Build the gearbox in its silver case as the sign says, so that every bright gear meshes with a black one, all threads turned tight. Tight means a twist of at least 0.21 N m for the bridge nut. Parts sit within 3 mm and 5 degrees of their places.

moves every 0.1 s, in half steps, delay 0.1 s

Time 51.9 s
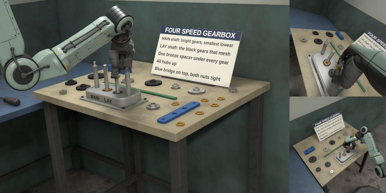C518 R468598607485599502513500599010t522535629i524575631m508552581r487550573e404569541

R500546498t500502499
R500534498i501496498m500501499r500501499
R500520500m500501498r500501498
Rt500501499i500498499m500500499r500500499
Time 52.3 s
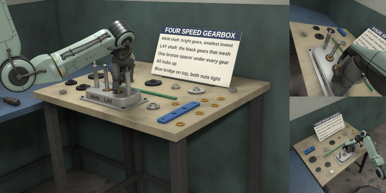C518 R468609607485599502513500599010t522535629i524575631m508553581r487550572e401569539

Rm500500501
Rr500499501
Rm500500502
hold
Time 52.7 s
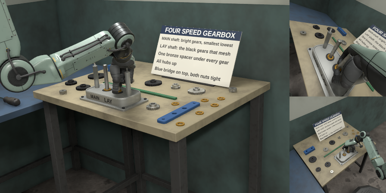C518 R468610607485599502513500599011t523535629i524575631m508553581r487550572e401569539

hold
R500502500i500499499
Rt500500501i500499500m500500499
Rt500499500i500501500
R500500500
